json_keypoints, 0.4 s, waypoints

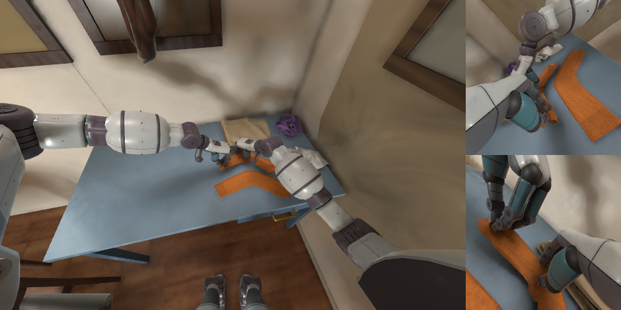R 663 -46 825, 15 14 -98, 73 65 20, 23, tips 22 37 152, 29 81 154, 6 81 154. L 566 59 883, -1 1 -100, -42 91 1, 0, tips 22 -54 150, 30 -71 154, 7 -66 152. Base. Head 0 52. Camera 102 0 1541, 62 0 -79, 0 -100 0
{"right": {"points": [645.0, -62.6, 942.4, 647.1, -60.1, 820.5, 678.7, -31.8, 829.3], "thumb": [21.5, 37.4, 152.5], "index": [29.4, 81.2, 154.3], "middle": [6.0, 81.0, 154.2]}, "left": {"points": [566.5, 57.0, 1002.7, 561.6, 67.6, 882.8, 570.0, 49.4, 882.6], "thumb": [22.1, -53.6, 150.2], "index": [30.2, -70.8, 154.4], "middle": [6.5, -65.9, 152.1]}, "base": [0.0, 0.0, 0.000], "head": [0.001, 0.909]}

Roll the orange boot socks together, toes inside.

{"right": {"points": [641.6, -66.1, 938.2, 635.9, -70.4, 814.2, 682.7, -28.5, 827.2], "thumb": [21.4, 18.5, 153.7], "index": [29.4, 85.4, 154.3], "middle": [6.0, 85.8, 154.1]}, "left": {"points": [566.7, 57.0, 1003.1, 561.8, 67.7, 883.3, 570.2, 49.5, 883.0], "thumb": [24.3, -72.3, 142.1], "index": [29.2, -52.8, 147.1], "middle": [6.2, -62.4, 150.9]}, "base": [0.1, 0.0, 0.000], "head": [0.003, 0.909]}
